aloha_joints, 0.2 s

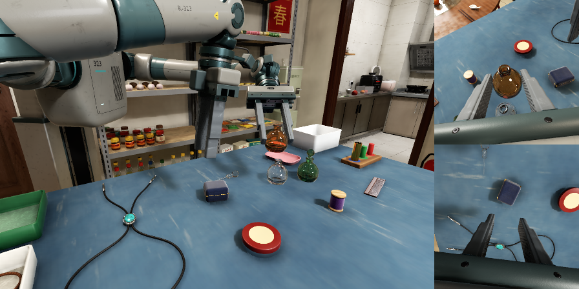R joints 96 54 -85 109 100 -106 -157, 534 -329 133, -12 -8 -99, 56 -83 0, 46. L joints 85 6 -84 72 106 -44 152, 698 -243 136, 9 -80 -60, -99 -11 0, 53. Torso joints 591. Camera 615 -776 299, -11 94 -33, 99 12 0
[1.491, 0.109, -1.465, 1.248, 1.844, -0.771, 2.654, 0.42, 1.680, 0.936, -1.483, 1.905, 1.745, -1.849, -2.745, 0.36, 0.591]

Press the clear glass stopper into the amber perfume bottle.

[1.472, 0.232, -1.416, 1.292, 1.890, -0.838, 2.566, 0.31, 1.671, 0.784, -1.493, 1.823, 1.738, -1.822, -2.678, 0.36, 0.591]
